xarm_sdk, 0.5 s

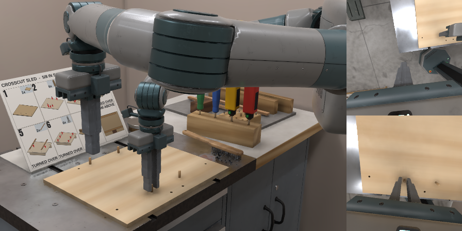R 549 7 34, 0 0 -100, -57 -82 0, 18. L 614 285 258, 0 0 -100, -53 -85 0, 0. Base. Camera 314 1114 624, 15 -93 -32, -99 -16 1
right.set_servo_cartesian([548.9, 6.9, 34.1, 179.9, -0.3, -35.0])
right.set_gripper_position(118)
left.set_servo_cartesian([614.0, 285.2, 257.5, -179.9, 0.0, -32.1])
left.set_gripper_position(0)
base.move(0.0, 0.0, 0.0)

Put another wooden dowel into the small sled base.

right.set_servo_cartesian([547.9, 4.3, 62.4, 179.9, -0.3, -35.0])
left.set_servo_cartesian([614.1, 285.2, 257.4, -179.8, 0.1, -32.1])
base.move(-0.1, 0.0, 0.0)
